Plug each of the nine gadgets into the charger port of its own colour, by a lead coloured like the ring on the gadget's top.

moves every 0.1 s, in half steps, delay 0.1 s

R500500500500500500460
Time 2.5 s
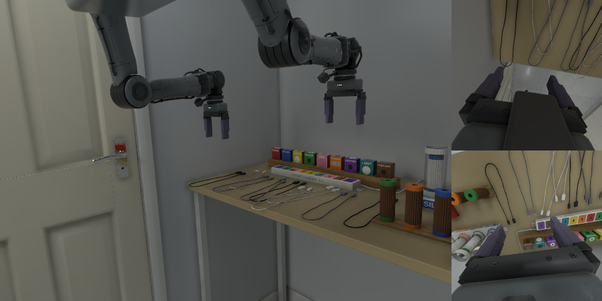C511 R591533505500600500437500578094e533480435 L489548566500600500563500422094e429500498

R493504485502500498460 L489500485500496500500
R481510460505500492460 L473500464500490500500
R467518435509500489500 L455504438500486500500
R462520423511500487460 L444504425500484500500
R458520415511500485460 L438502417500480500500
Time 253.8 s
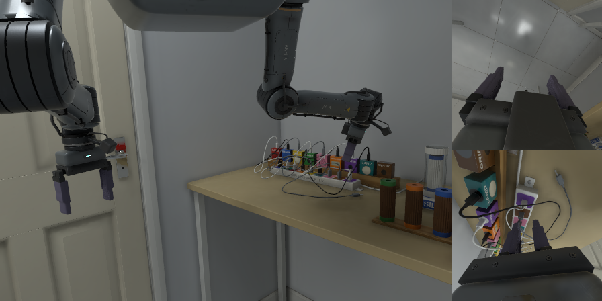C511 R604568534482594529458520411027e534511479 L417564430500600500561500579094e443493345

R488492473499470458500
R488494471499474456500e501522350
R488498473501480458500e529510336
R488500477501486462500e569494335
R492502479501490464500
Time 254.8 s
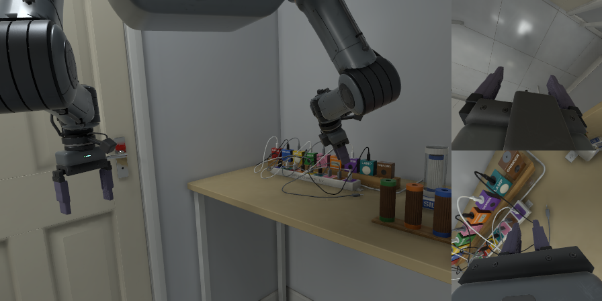C511 R597567522543586527509526404027e577502419 L417564430501600500561500579094e443493345

R485520483492502473500
R489522485490504473500
R493526485488506471500
R495528488486508471500
R499530488486508471500
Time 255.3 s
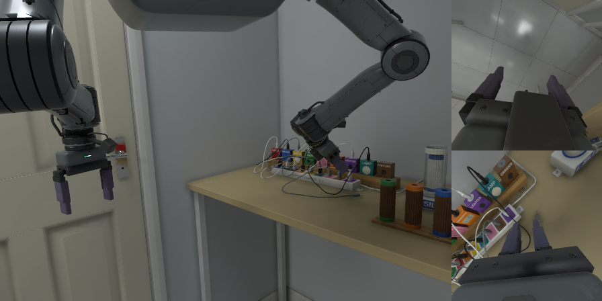C511 R594574516565574519512515402027e605487452 L417564430500600500561500579094e443493345

R497546488484510471500
R497556492484508473500
R496552496489504485500
R500540498
R502520498
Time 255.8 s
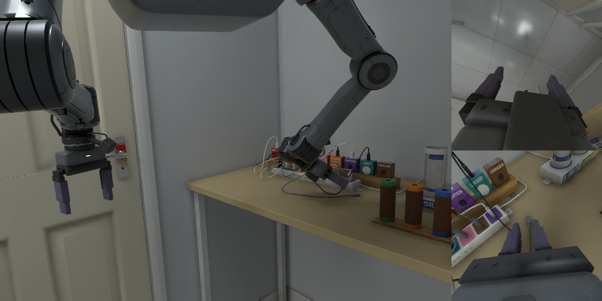C511 R594586513582557506507501400027e595494469 L417564430500600500561500579094e443493345

hold
hold
hold
R520504502500502500495
R540508503
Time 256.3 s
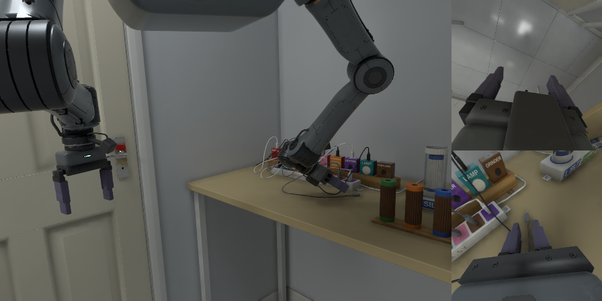C511 R594588513582558506507500400027e593496467 L417564430500600500561500579094e443493345

R544514501500502500500
R534518501
R520520502
R510516501
R506508500
